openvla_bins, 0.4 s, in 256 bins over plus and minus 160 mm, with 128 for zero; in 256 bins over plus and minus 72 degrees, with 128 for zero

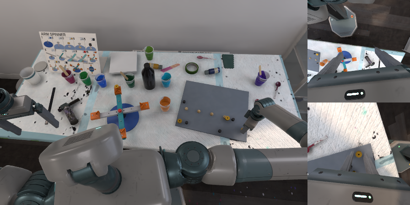R 524 150 1091, 6 51 86, -66 67 -35, 40. L -427 91 696, 7 51 86, -98 19 -3, 128. Base. Camera 1098, -7 -51 -86

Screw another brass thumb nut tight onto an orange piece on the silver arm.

128 134 138 128 128 128 80 128 128 128 128 128 128 255 128 128 128
